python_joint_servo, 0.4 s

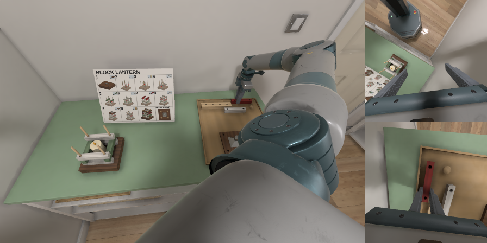R joints 50 86 -85 61 106 -58 -75, 362 -836 810, 0 0 -100, -71 70 0, 21. L joints 101 47 -70 102 -76 115 -121, 562 289 1241, 0 0 -100, 0 100 0, 128. Torso joints 763. Base. Head -46 50. Camera 108 -57 1484, 44 -46 -77, -72 -70 0
right.servo_j([0.878, 1.495, -1.490, 1.060, 1.857, -1.020, -1.315])
right.gripper.move(0.021)
left.servo_j([1.766, 0.823, -1.230, 1.774, -1.323, 2.010, -2.111])
left.gripper.move(0.128)
torso.move(0.763)
base.move(0.000, 0.000, 0.000)
head.move(-0.802, 0.879)

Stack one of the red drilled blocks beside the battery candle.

right.servo_j([0.915, 1.540, -1.457, 1.123, 1.810, -1.080, -1.298])
right.gripper.move(0.000)
left.servo_j([1.766, 0.824, -1.229, 1.775, -1.322, 2.010, -2.111])
head.move(-0.801, 0.879)
